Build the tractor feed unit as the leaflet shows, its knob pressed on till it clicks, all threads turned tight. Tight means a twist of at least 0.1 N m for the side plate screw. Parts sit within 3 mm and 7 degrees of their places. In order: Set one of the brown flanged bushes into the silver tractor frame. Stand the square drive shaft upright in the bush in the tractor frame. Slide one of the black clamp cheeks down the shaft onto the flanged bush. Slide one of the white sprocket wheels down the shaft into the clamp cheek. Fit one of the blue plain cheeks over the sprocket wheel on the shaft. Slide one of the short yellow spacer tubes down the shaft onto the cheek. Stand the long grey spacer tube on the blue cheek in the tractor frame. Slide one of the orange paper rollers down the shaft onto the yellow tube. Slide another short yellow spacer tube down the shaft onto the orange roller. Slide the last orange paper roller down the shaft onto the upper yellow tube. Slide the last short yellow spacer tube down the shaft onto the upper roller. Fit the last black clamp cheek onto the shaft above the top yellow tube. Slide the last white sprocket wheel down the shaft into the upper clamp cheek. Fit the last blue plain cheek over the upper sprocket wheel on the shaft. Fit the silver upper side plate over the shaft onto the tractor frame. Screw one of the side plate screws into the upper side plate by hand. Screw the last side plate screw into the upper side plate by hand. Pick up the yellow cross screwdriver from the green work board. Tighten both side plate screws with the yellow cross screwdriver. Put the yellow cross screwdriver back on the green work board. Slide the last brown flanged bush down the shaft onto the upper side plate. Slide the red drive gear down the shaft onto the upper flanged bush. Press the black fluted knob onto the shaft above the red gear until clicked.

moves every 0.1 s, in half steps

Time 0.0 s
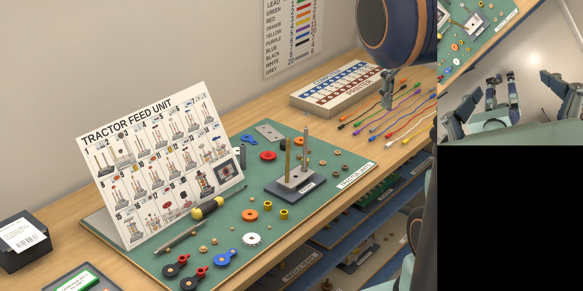C531 R601646532500600501594499535138e587566446

hold
R494506513500502500500
R484518533500504500460
R474538555500508500460
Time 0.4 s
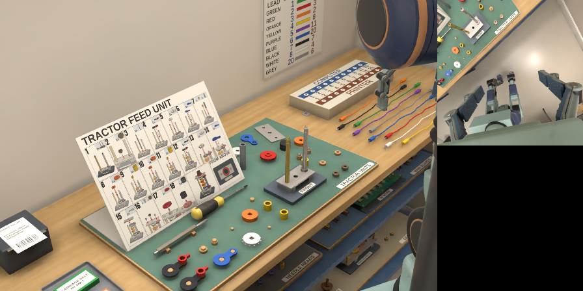C531 R599649537500600501594500533128e586567449

R467560570500514500460
R464572579500516500460
R464578581500518500460
R465580577502520501460
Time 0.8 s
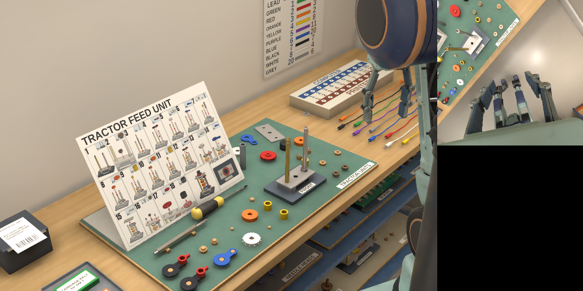C531 R591665554500600499598500521071e580573468

R466580573502520501460
R466582573502522501470
R467586571502522501500
R467586570502522501500
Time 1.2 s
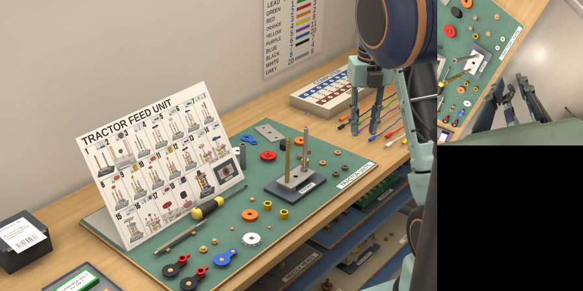C531 R584683570500600499600500505034e575584486

R470588568502522501500
R473590565502522501500
R474594561502520501500
R475598555502518501500
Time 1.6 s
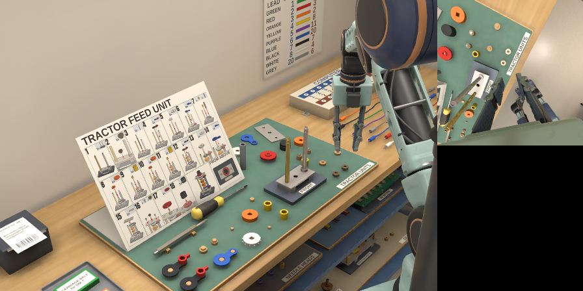C531 R577704584500600499599500489034e571600501

R478598548502516499500
R484586535502514501500
R490568520502510501500
R500540508
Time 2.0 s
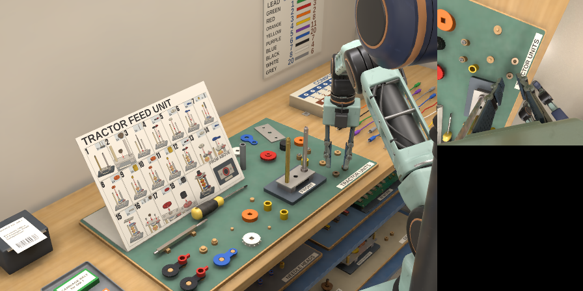C531 R574721590500600499598499480034e569615510

R499516502
hold
R500498500502500501500
hold
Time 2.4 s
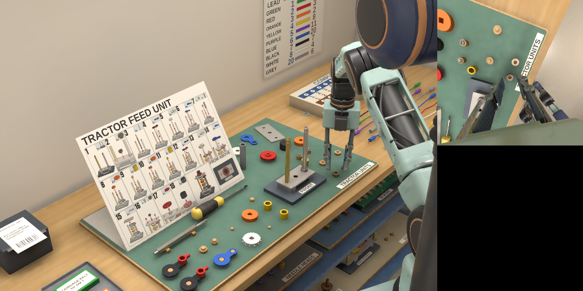C531 R574722590500600500598500480034e569616511

hold
R500510500
R500524500
R498528499
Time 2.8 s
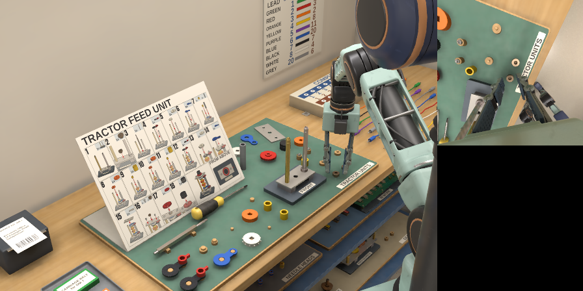C531 R574725590500600500598500480034e569617511

R499520502
R500512500
hold
hold
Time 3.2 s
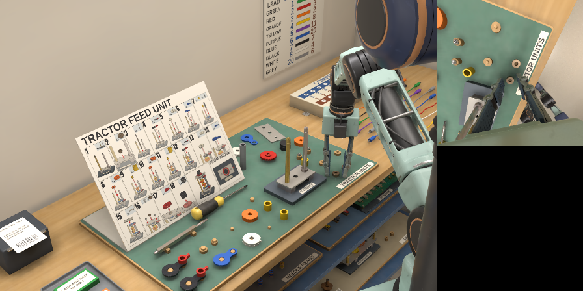C531 R574727590500600500598500480034e569618512

R500500500500500500466
hold
hold
hold
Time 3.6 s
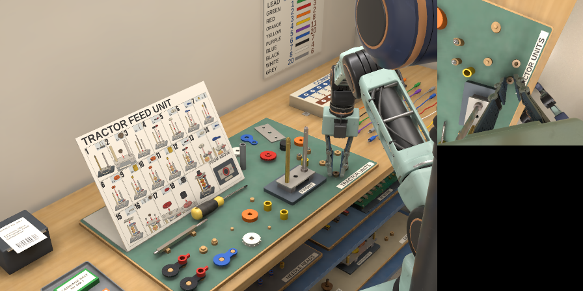C531 R574727590500600500598500480019e569618512

hold
hold
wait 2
R500480500
R497460497500502500500
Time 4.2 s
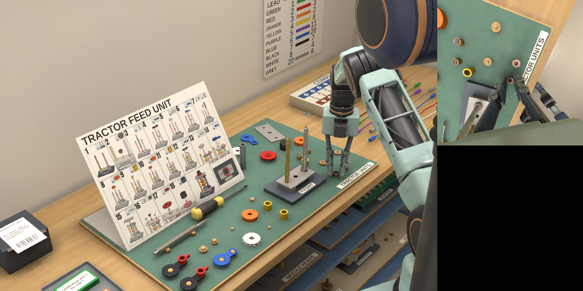C531 R574726591500600500598500480019e569617512

R489452482500510500500
R477456466500522500500
R458458450498538499500e457448456
R443462439498550499500
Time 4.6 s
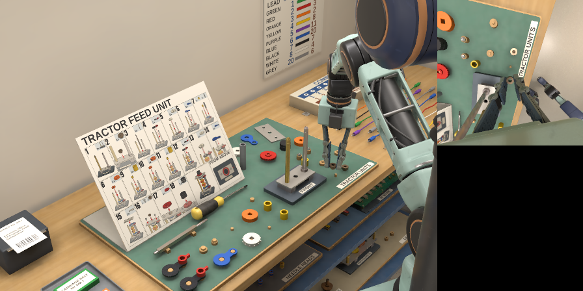C531 R569716584500600500593501464019e564607505

R428474446499554498500
R424486461498552499500
R425504486498548499500
R431518509498542499500
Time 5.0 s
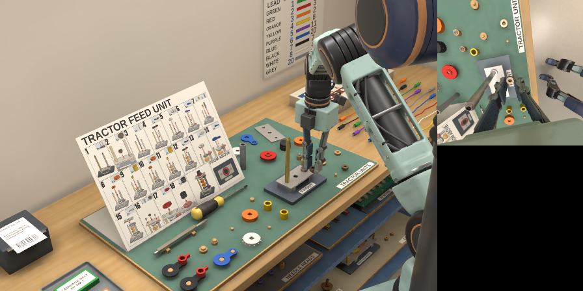C531 R553712575500600500573500431019e552603497

R444524521498530499500
R462520524499520502500
R483510516501510502500
hold
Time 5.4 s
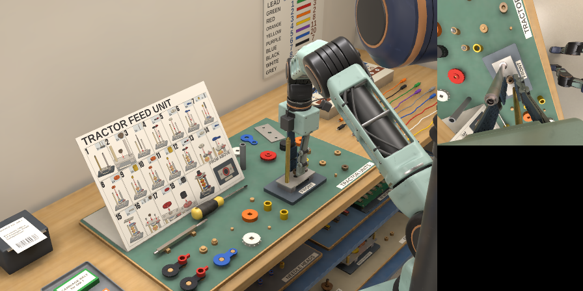C531 R544717580500600499560499420019e548610500

hold
hold
R500506500
R499512502
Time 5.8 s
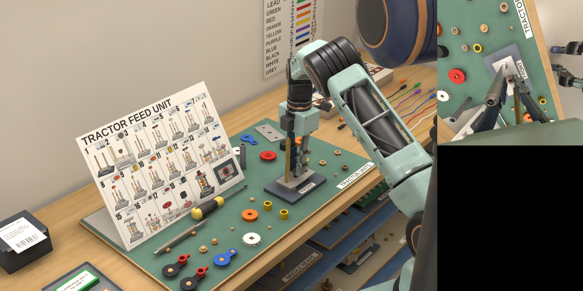C531 R544717580500600500560500420019e548610500

R499512502
R500508500
R500504500
hold
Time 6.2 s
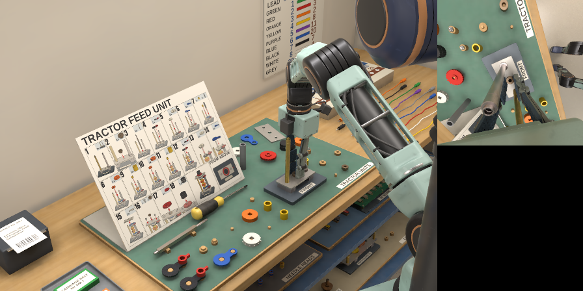C531 R544719580500600500560500420019e548611501

hold
hold
R500502500
R500506500500502500500
hold
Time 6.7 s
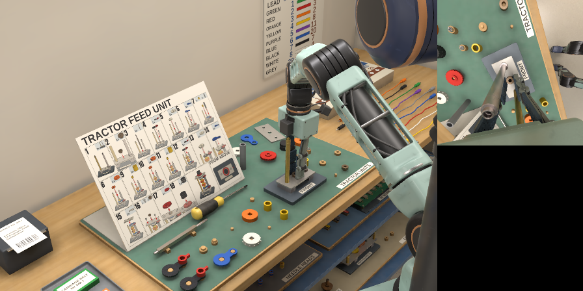C531 R544720580500600500559500420019e548612501

hold
hold
R500500500500500500510
R500500500500500500506
hold
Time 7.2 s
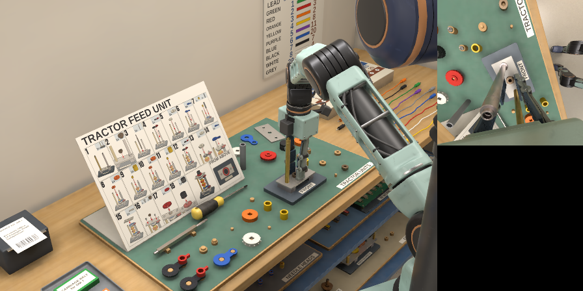C531 R544720580500600500559500420027e548612501

hold
hold
hold
R500474500
R500444500500500500492
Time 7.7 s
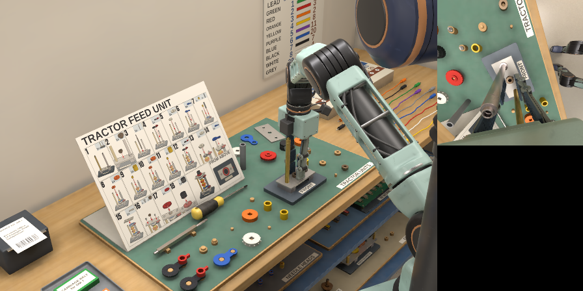C531 R544718580500600500559500420025e548611500

R500412500
R500396500
R500390500
R500392500
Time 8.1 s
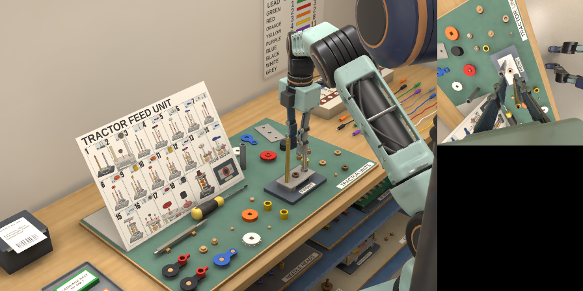C531 R544696580499600500559501420018e551602495

R495414496
R486444490497498503500
R462470474493498508500
R438484457490498512500e490492485
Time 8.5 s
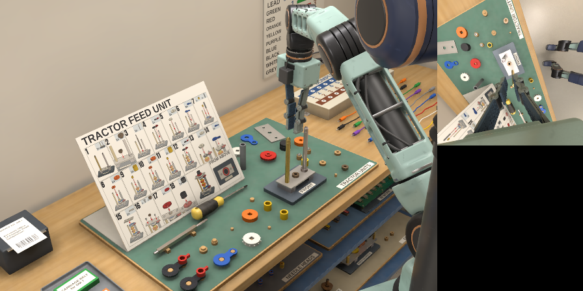C531 R540682577496600498560501420017e552598492

R419502443487496517500e484494483
R410514438484496520500
R406520437481494524500
R410526436481494524500
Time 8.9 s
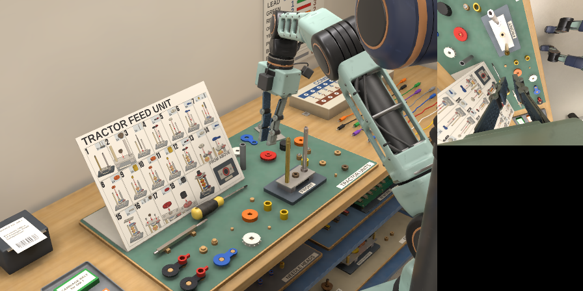C531 R521684564483598487563500422017e549597489

R412532439478494525500
R414532439478494525500
R415536442478496525500
R415540440478496527500
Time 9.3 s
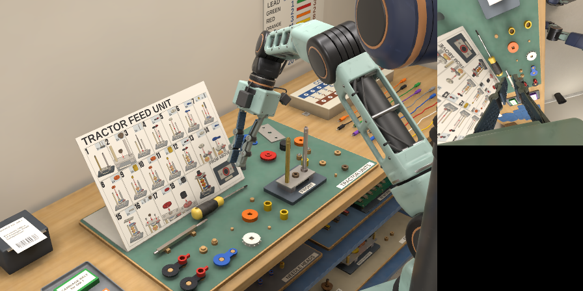C531 R502692550466589470566500425017e548600491

R417544442478494527500
R419548443478494525500
R422554446479496523500
R425560449481496522500
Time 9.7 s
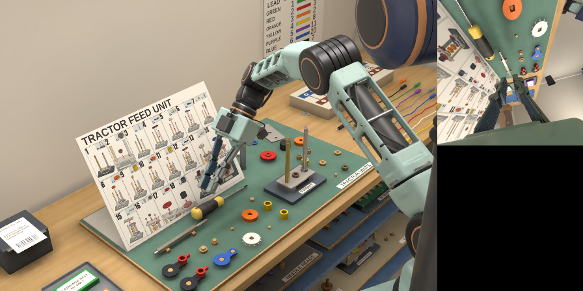C531 R484702538453576455569500428017e545609497

R431570453482496520500e476566526
R441574460484498518500
R462568474488498513500
R482554489493500508500
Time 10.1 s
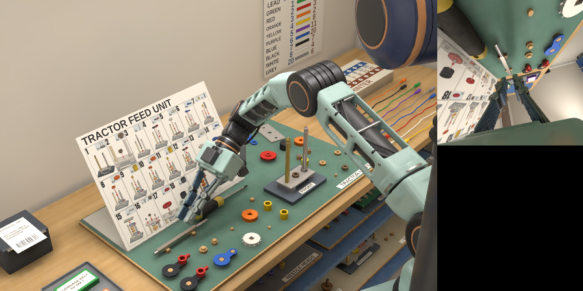C531 R471718529446563445571500430017e541624503

R495528496496500505500
hold
hold
R500500500
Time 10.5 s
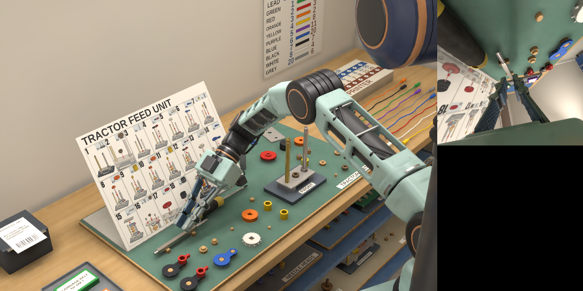C531 R470721529444561444571500430017e541627504

R500504500
R499516502
R499530502502502501500
R499530502
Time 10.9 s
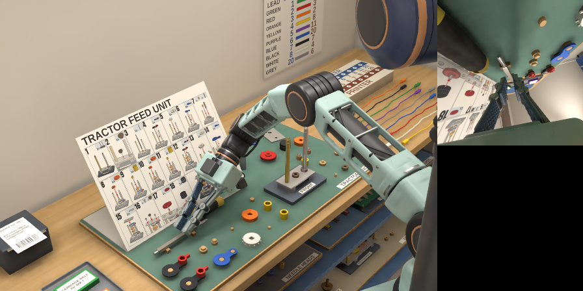C531 R470725529444561444571500429017e541629505

R500522500
R500510500
hold
hold
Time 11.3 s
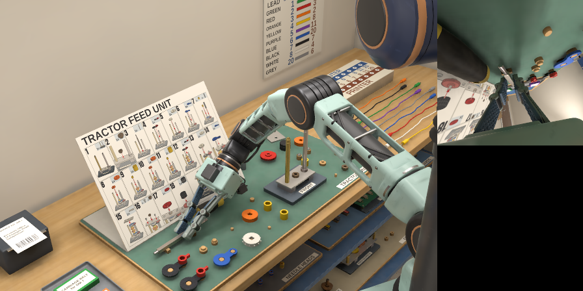C531 R470728529444561445571501429017e541631505

R499500502501500498483
hold
R500500500500500500500
hold
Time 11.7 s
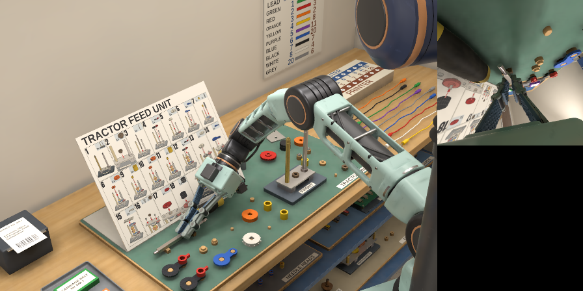C531 R470728529444562445571500429009e540631505

hold
hold
R502478499
R506454502503496497500
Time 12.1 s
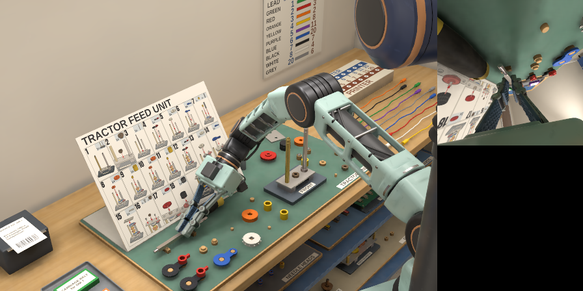C531 R471725529444562445571501429009e541630505

R526442510509486490500
R549444517517476484500
R572448525525466480500
R587452532533458479500
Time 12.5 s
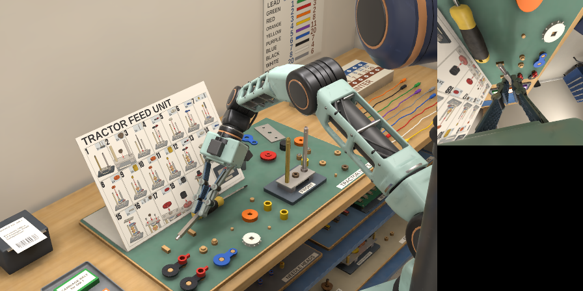C531 R483713533464576447583501445009e541620501

R592458535540454478500
R594462536544452479500e487440452
R591466537547452482500
R589468538548450485500
